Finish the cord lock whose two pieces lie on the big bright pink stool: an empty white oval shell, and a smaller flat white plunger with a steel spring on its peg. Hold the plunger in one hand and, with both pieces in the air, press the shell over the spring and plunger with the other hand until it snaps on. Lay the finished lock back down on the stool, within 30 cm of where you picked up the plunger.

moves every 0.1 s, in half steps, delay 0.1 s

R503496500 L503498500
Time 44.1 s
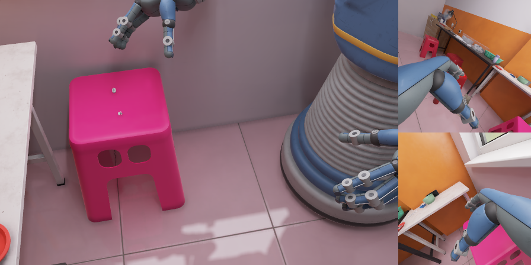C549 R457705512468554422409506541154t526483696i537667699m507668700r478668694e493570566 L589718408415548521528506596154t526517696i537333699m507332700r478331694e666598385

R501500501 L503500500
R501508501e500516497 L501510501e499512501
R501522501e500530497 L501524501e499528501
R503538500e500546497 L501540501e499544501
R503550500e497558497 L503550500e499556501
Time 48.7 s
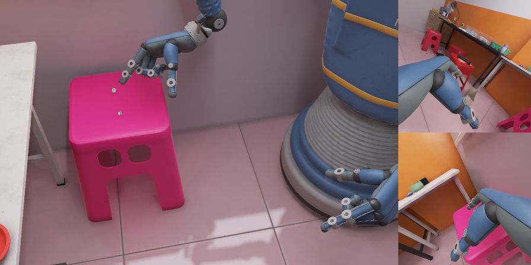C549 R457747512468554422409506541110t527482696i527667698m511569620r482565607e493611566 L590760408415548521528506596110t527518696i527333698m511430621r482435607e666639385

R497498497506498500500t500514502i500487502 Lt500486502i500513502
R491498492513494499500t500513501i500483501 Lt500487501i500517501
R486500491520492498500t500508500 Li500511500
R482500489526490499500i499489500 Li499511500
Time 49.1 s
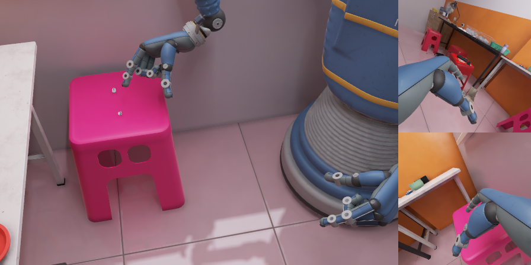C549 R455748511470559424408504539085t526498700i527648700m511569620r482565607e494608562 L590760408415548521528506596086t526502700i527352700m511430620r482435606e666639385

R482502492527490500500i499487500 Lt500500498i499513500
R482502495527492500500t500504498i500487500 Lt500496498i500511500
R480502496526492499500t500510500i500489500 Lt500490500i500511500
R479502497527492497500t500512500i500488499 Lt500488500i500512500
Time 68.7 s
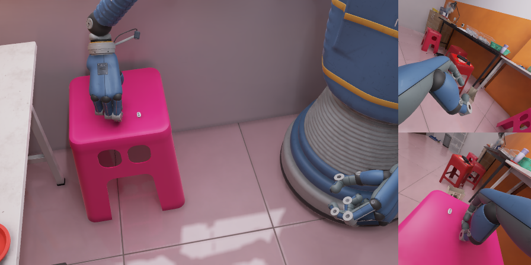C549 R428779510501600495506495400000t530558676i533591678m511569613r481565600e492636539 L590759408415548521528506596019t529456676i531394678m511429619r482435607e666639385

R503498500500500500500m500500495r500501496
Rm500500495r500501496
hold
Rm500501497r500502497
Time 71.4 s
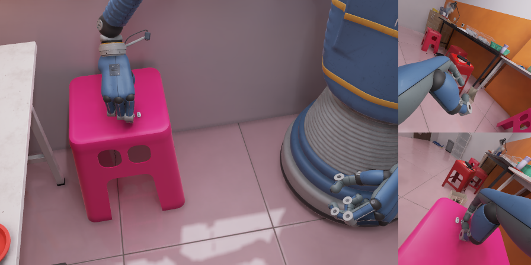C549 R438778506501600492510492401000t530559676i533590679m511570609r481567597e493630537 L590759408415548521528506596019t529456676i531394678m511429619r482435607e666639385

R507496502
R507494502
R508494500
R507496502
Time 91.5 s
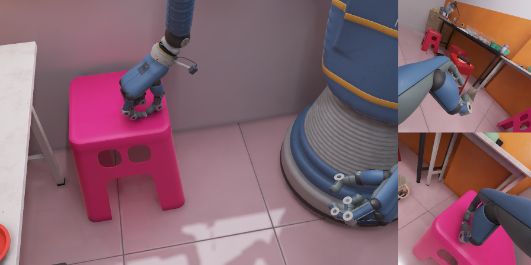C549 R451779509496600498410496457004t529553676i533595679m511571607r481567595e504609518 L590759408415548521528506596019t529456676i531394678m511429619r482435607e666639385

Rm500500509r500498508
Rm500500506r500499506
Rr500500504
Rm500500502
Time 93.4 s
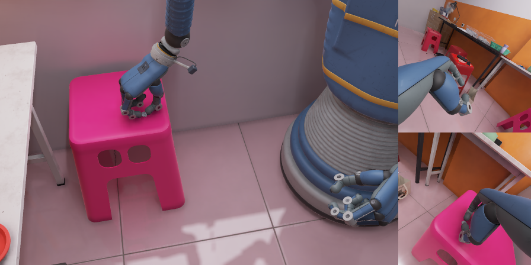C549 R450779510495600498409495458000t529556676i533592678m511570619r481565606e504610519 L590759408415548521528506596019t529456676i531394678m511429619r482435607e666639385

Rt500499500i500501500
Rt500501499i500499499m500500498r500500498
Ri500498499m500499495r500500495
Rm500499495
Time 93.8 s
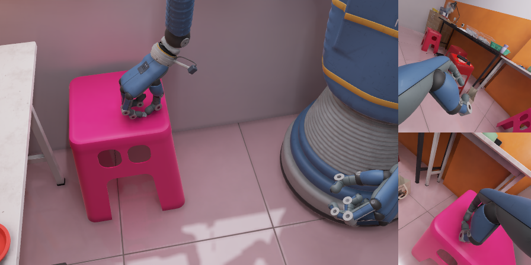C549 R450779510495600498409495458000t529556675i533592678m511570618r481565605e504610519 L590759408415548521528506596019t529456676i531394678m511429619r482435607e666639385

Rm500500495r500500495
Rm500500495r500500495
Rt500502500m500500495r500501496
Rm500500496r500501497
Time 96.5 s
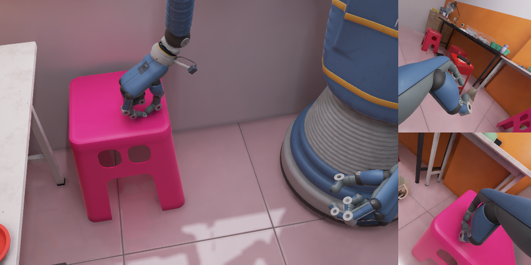C549 R450779510495600498409495458000t530556675i533591678m511571607r481567595e504610519 L590759408415548521528506596019t529456676i531394678m511429619r482435607e666639385

hold
Rt500502500
hold
hold
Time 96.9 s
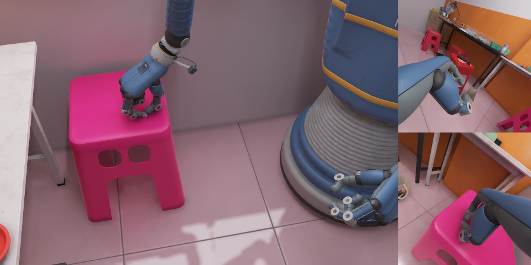C549 R450779510495600498409495458000t530556676i533591678m511571607r481567595e504610519 L590759408415548521528506596019t529456676i531394678m511429619r482435607e666639385

R503494500
R503490500
R503482500t500502499
R501474501i500497499
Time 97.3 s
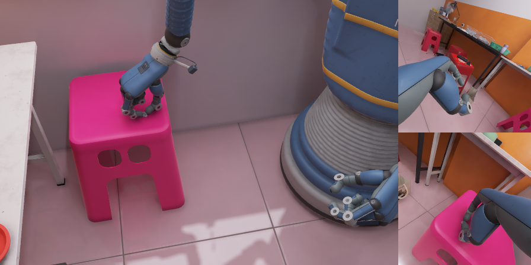C549 R450778510496600498409495458000t530556676i533591678m511571607r481567595e504609519 L590759408415548521528506596019t529456676i531394678m511429619r482435607e666639385

hold
hold
R503494500
hold
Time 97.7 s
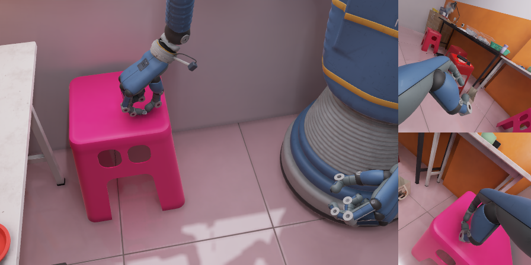C549 R450776510496600498409495458000t529556676i533591678m511571607r481567595e505607519 L590759408415548521528506596019t529456676i531394678m511429619r482435607e666639385

hold
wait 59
R501474501 L495486497500502497500
R503448497 L486474491502506493500
R518420481492494500500 L471454483502512487500
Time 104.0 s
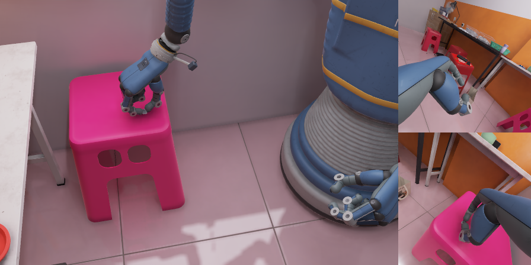C549 R450773510495600498409495458000t529556676i533591678m511571607r481567595e505604520 L589758408416549522529505596019t529456676i531394678m511429619r482435607e666636385

R538410461485486498500 L464442478502516482500
R560422441475478496500 L458434473503518479500
R574440424469474495500 L458434473501518477500
R584456414465470494500 L456434472501516477500
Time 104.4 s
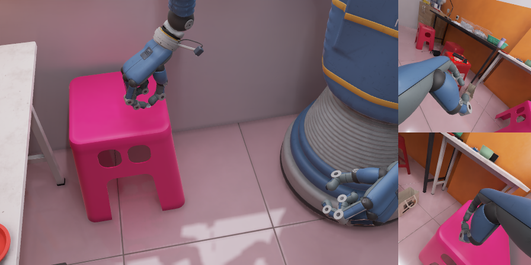C549 R459760500497599486414490450000t529556676i533591678m511571607r481567595e506592531 L582749405424557532538500592019t529456676i531394678m511429619r482435607e666614389

R586460410464470492500 L458434473501516477500
R586462410462468494500e467520583 L455432473501516480500
R585460409461468492500e467530575 L458432473501516480500
R587462409461468492500e466540567 L456434472501516480500
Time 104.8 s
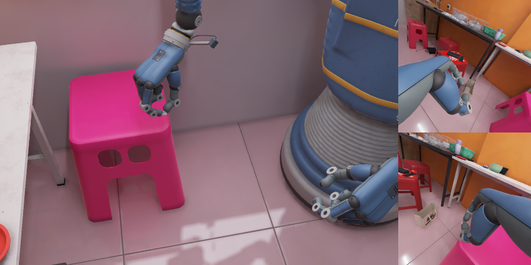C549 R473754484504594466424481438000t529556676i533591678m511571607r481567595e502593543 L575739401436565540547493588019t529456676i531394678m511429619r482435607e668595395

R586462407461468492500e467548559 L456434475501518477500
R585462409461468492500t500502500 L456434475501518480500
R585462409461468492500 L456432475501516480500
R585462409461468492500 L458434473501516480500
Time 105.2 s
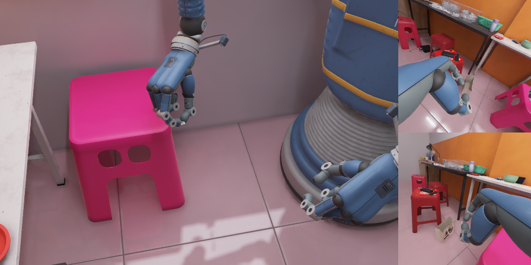C549 R488747467515585449436469430000t529556676i533591678m511571607r481567595e498600551 L567729397450572548555484582019t529456676i531394678m511429619r482435607e674584398

R585462409461470492500t501503499i501497499 L455434473501516480500
R583464407461470492500 L455436473501516480500
R583464407461470492500t500503499 L455436473501516483500
R583464407462468494500 L455436473501516483500
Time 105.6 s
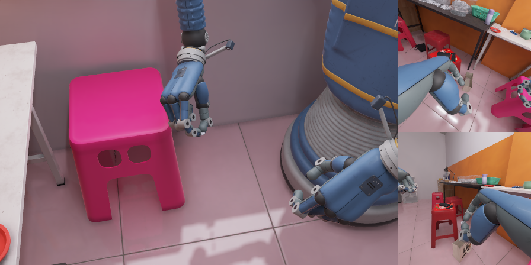C549 R503741450528571436448455428000t530556676i533591679m511571607r481567595e494611551 L560718393465577553560475576019t529456676i531394678m511429619r482435607e684586393

R583464407462468494500 L456436475501516483500
R585466406462468494500 L455438476502516482500
R585466406462470494500 L456442480504518483500
R583466404462470494500 L454450487504518483500e454566485
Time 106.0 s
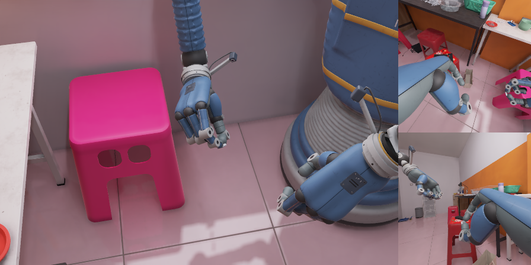C549 R517735433543555429460441430000t529556676i533591679m511571607r481567595e493622541 L552708389480580557564466569019t529456676i531394678m511429619r482435607e685594388

R583466404462470494500 L456464496504516483500e441558497
R585466403462470494500 L462492515502512487500e437548505
R583468404464472492500 L474522531502508493500e446536508
R576470414468474494500t501502499 L486542542
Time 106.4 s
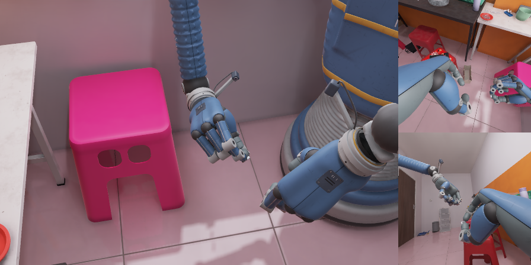C549 R532728416559538428470428438000t529556676i533591679m511571607r481567595e496634526 L546705390493580560566459563019t529456676i531394678m511429619r482435607e676601388

R565474426472478496500 L495542537
R549478443479484497500 L500532530
R536484460485490498500 L502522520
R520490477 L502512511
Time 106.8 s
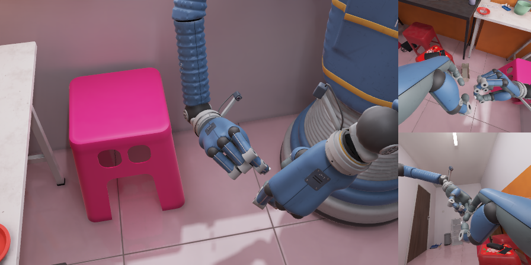C549 R542724405568526432476420445000t530556676i533590679m511571607r481567595e501643515 L545712395493580560567459562019t529456676i531394678m511429619r482435607e674602389

hold
hold
hold
hold
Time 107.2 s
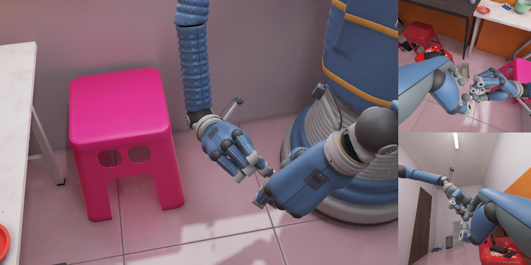C549 R543724404568525431476419446000t530556676i533590679m511571607r481567595e501644514 L545713396493580560567459562019t529456676i531394678m511429619r482435607e673602389

hold
R503496500
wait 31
L501504507
L502512514
L502524523
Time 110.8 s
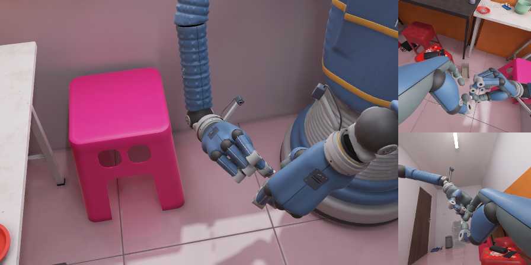C549 R543724403568525431475419446000t530556676i533590679m511571607r481567595e501644514 L545714396493580560567459562019t529456676i531394678m511429619r482435607e673602389

L501532528
L500538533
L500538533
L500532530
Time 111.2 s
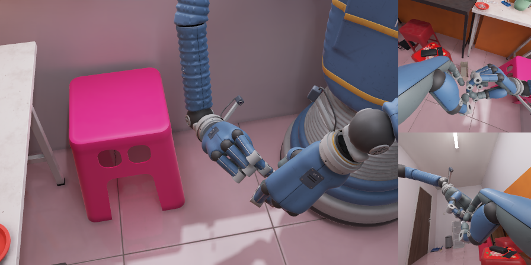C549 R543724404568525431475419446000t530556676i533590679m511571607r481567595e501644514 L544721401493580560567459562019t529456676i531394678m511429619r482435607e670603390

L500526524500500500500
L502518517
L501510510
Rt501503499 L502504506
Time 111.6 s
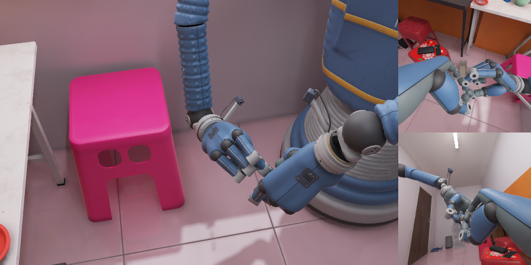C549 R543724403568525431475419446000t530556676i533590679m511571607r481567595e501644514 L544725405493580560567459562019t529456676i531394678m511429619r482435607e668604391

hold
L503498503
Rt500503499 Le498524491
hold
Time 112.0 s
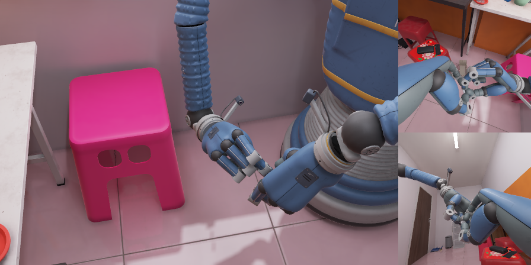C549 R543724403568525431475419446000t530556676i533590679m511571607r481567595e501644514 L544725405493580560567459562019t529456676i531394678m511429619r482435607e668604391

hold
hold
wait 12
Lt500495500i500505500
hold
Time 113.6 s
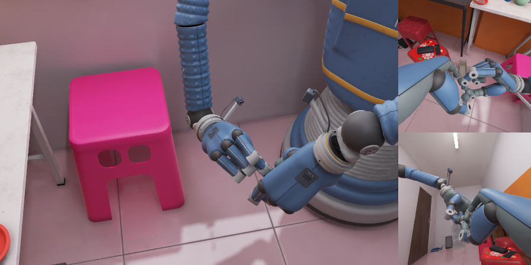C549 R543724404568525431475419446000t530556676i533590679m511571607r481567595e501644514 L544725405493580560567459562018t529456676i531394678m511429619r482435607e668605391

Li501505500
Lt500498500i501505500
Lt500498500i501505500
Lt500498500i500505500
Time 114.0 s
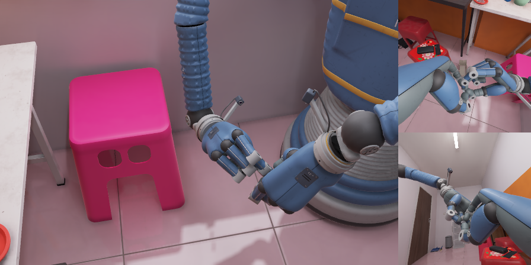C549 R543724404568525431475419446000t530556676i533590679m511571607r481567595e501644514 L544725405493580560567459562010t529451676i532401679m511429619r482435607e668605391

Lt500497500i500505500
Lt500501500i500501500
Lt500499499i500502499m500501498r500500498
Lm500501495r500500495
Lt501497499i501504499m500501495
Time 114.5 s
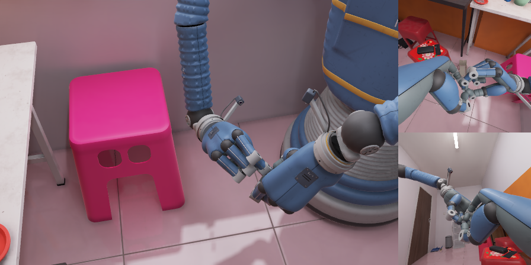C549 R543724404568525431475419446000t530556676i533590679m511571607r481567595e501644514 L544725405493580560567459562007t529450676i532404679m511430618r482435606e668605391

Lt500497499m500500495r500500495
Lm500500495r500500496
Lm500500496r500499496
Lm500499497
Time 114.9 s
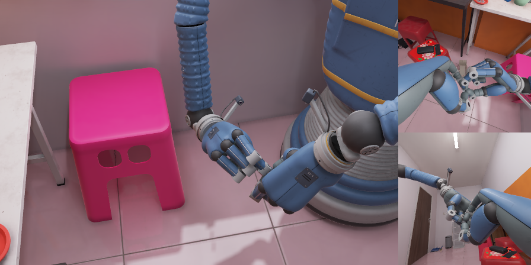C549 R543724404568525431475419446000t530556676i533590679m511571607r481567595e501644514 L544725405493580560567459562006t529449676i533405679m511430611r482435599e668605391

Lr500499498
hold
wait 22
Lt501498500m500500499
hold
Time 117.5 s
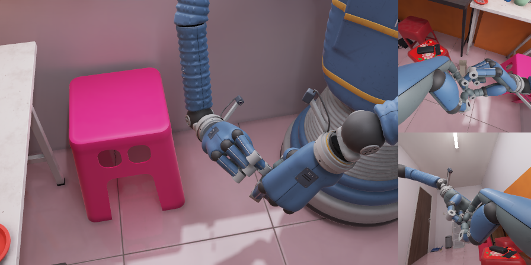C549 R543724404568525431475419446000t530556676i533590679m511571607r481567595e501644514 L544725405493580560567459562006t529449676i533405679m511429609r482434597e668605391

hold
Ri500497499
hold
hold
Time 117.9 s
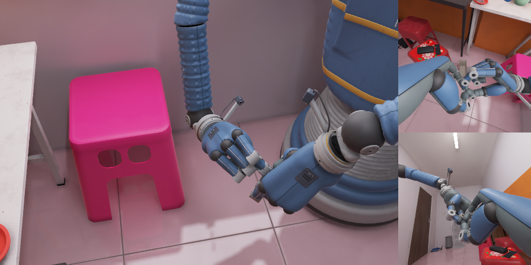C549 R543724404568525431475419446000t530556676i533590679m511571607r481567595e501644514 L544725405493580560567459562007t529450676i533405679m511429608r482434597e668605391

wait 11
Rt500501499i500499499
Rt500499500i500501500
Rt500498500i500502500
Rt500497500i500503500
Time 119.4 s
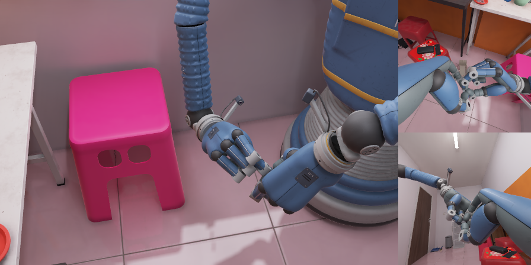C549 R543724404568525431475419446000t530556676i533590678m511571607r481567595e501644514 L544725405493580560567459562007t530450676i533405679m511429608r482434597e668605391

Rt500496500i499504500
hold
Rt500501500i499503500m500499505r500499505
Ri500502500m500498506r500498508
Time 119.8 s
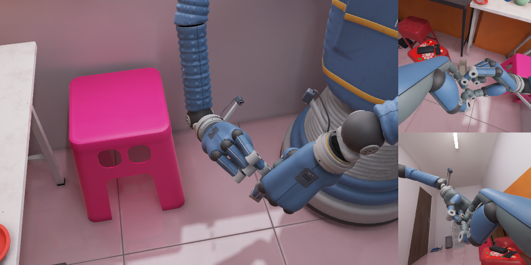C549 R543724403568525431475419446005t530552676i532595679m511571608r481567595e501644514 L544725405493580560567459562007t530450676i533405679m511429608r482434597e668605391

R500496503m500498506r500498508
R495494507m499499505r500499506
R483482507501496501500m499500504 L498486494503496503500
R466462504505492503500m500501504 L488472487508490506500
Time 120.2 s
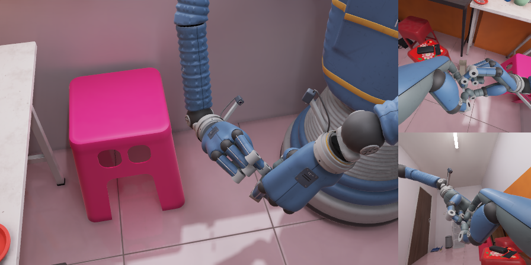C549 R542723404568525431475419446003t530554676i532596679m511568616r482565605e501643514 L544725405493580560567459562007t530450676i533405679m511429608r482434597e668605391

R453446496501490501500m500501503r500500501 L479454476514484509500
R450440486493492493500 L473444470518480511500
R453444477483498481500m500501501 L468434464520476514500
R455444470476502473500t500501500i500499500 L464430460522472515500
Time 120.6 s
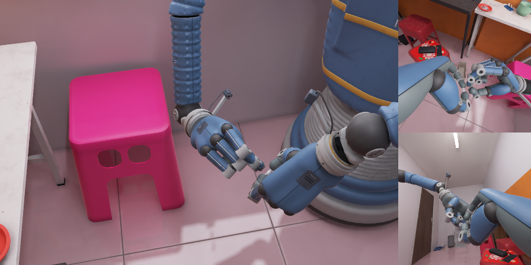C549 R534715403572524435477419446003t530554676i532597679m511569619r482565606e501640515 L540718402484574565563457565007t530450676i533405679m511429608r482434597e672606388

R455440465475504469500t500502499i500498499r500500499 L460422458523468517500
R453434462476504467500t500503499i500497499m500500496r500500496 L459418457523468517500
R451430460478504466500t500501499i500499499m499500500r500500499 L459416457524466518500
R451428458479504465500t500502499i500498499m500500497r500501497 L457416455524466518500
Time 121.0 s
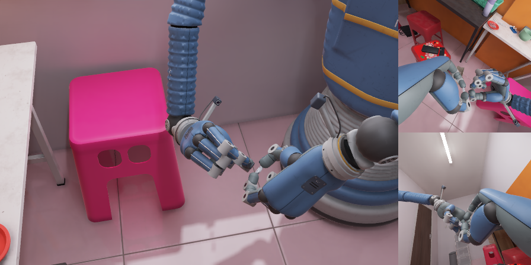C549 R526704397574502433462418457000t530556675i532594678m511570617r482565604e502650512 L531705394465563570554453570007t530450676i533405679m511429608r482434597e676606386

R456426456479506465500t500499501i500501501m500500503r500500503 L457418458524468518500
R459426454481508463500t500501500i500499500m501500500r500500501e520552480 L460420458524468518500e505520490
R466430456482510462500t500499501i500501501m500500503r500500503 L461424460523470517500
R473434455483514459500r500500501 L465430464522472515500
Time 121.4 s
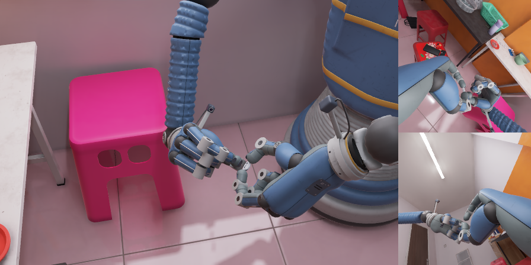C549 R517690389571479433446423467000t530556676i533594678m511570618r482565605e505657509 L522690387446548569545448572007t530450676i533405679m511429608r482434597e678606385

R481442458484514461500 L468436470519476515500
R488450462487516464500 L472444474516478512500
R496464474489514470500 L480460480511484509500
R505480485490516474500 L489476491507490505500
